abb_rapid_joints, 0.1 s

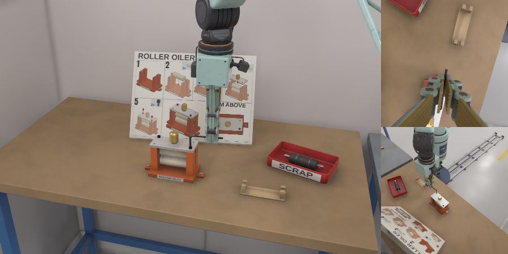R joints 48 36 104 2 41 124, 534 -552 151, 0 3 -100, -11 99 3, 3. Torso joints 159. Camera 301 474 721, 25 -85 -46, -96 -28 0
MoveAbsJ [48.1,36.4,104.2,1.9,40.7,124.3], vmax, fine, tool0;
g_MoveTo 3.2;
Set_torso [159.3];

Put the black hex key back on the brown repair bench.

MoveAbsJ [46.9,35.6,104.2,0.0,40.3,118.4], vmax, fine, tool0;
g_MoveTo 0.1;
